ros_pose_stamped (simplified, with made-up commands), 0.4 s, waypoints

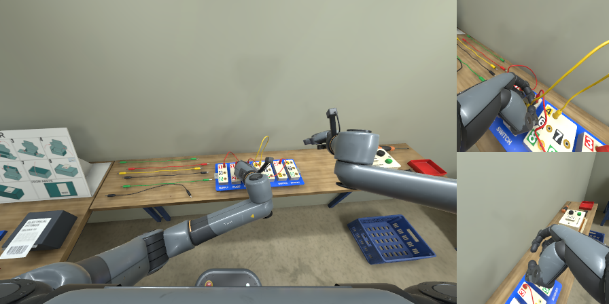R 540 -304 235, 59 40 -70, 42 -89 -16, 7, tips 17 29 108, 25 63 109, 6 44 75, -13 40 66. L 536 -101 69, 56 -46 -69, -54 -83 13, 0, tips 16 -36 107, 24 -51 105, 6 -45 64, -13 -42 57. Base. Head 0 48. Camera 125 0 625, 67 0 -74, 0 -100 0
right_pose: {position: {x: 0.5398, y: -0.3042, z: 0.2350}, orientation: {x: -0.906, y: -0.173, z: -0.355, w: 0.154}}
right_gripper: {position: 0.0072}
right_thumb: {thumb_x: 0.0174, thumb_y: 0.0295, thumb_z: 0.1075}
right_index: {index_x: 0.0254, index_y: 0.0626, index_z: 0.1086}
right_middle: {middle_x: 0.0056, middle_y: 0.0438, middle_z: 0.0750}
right_ring: {ring_x: -0.0131, ring_y: 0.0399, ring_z: 0.0663}
left_pose: {position: {x: 0.5357, y: -0.1008, z: 0.0689}, orientation: {x: 0.889, y: -0.235, z: 0.357, w: 0.166}}
left_gripper: {position: 0.0000}
left_thumb: {thumb_x: 0.0164, thumb_y: -0.0361, thumb_z: 0.1066}
left_index: {index_x: 0.0244, index_y: -0.0506, index_z: 0.1049}
left_middle: {middle_x: 0.0056, middle_y: -0.0448, middle_z: 0.0637}
left_ring: {ring_x: -0.0135, ring_y: -0.0420, ring_z: 0.0570}
base: {forward: 0.0000, left: 0.0000, turn_left: 0.000}
head: {pan: -0.001, tilt: 0.836}

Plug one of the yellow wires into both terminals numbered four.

right_pose: {position: {x: 0.5424, y: -0.3043, z: 0.2337}, orientation: {x: -0.906, y: -0.173, z: -0.354, w: 0.155}}
right_gripper: {position: 0.0073}
right_thumb: {thumb_x: 0.0175, thumb_y: 0.0294, thumb_z: 0.1079}
right_index: {index_x: 0.0255, index_y: 0.0625, index_z: 0.1087}
right_middle: {middle_x: 0.0056, middle_y: 0.0440, middle_z: 0.0746}
right_ring: {ring_x: -0.0133, ring_y: 0.0399, ring_z: 0.0662}
left_pose: {position: {x: 0.5379, y: -0.1002, z: 0.0496}, orientation: {x: 0.892, y: -0.235, z: 0.351, w: 0.163}}
left_thumb: {thumb_x: 0.0182, thumb_y: -0.0466, thumb_z: 0.1023}
left_index: {index_x: 0.0236, index_y: -0.0439, index_z: 0.1027}
left_middle: {middle_x: 0.0056, middle_y: -0.0448, middle_z: 0.0636}
left_ring: {ring_x: -0.0132, ring_y: -0.0412, ring_z: 0.0576}
